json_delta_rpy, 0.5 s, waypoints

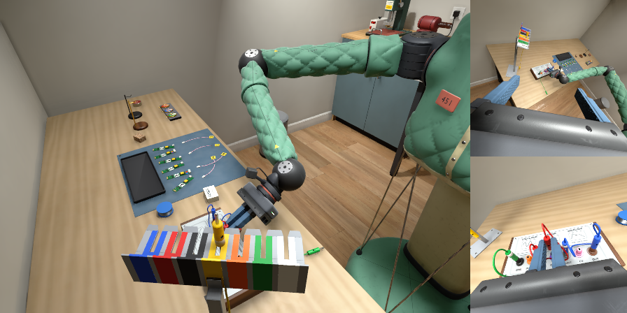R 807 -8 887, 88 19 -44, 21 -98 0, 11. L 490 374 1368, 63 -56 -54, -54 -81 22, 110. Camera 905 470 1453, -21 -79 -58, -95 30 -6

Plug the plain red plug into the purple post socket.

{"right": {"position": {"x": -0.9, "y": -1.3, "z": -2.1}, "rotation": {"roll": -0.3, "pitch": 0.5, "yaw": 0.0}, "grip": 0.00}, "left": {"position": {"x": 0.0, "y": -0.5, "z": -0.6}, "rotation": {"roll": 0.1, "pitch": 0.0, "yaw": 0.0}}}
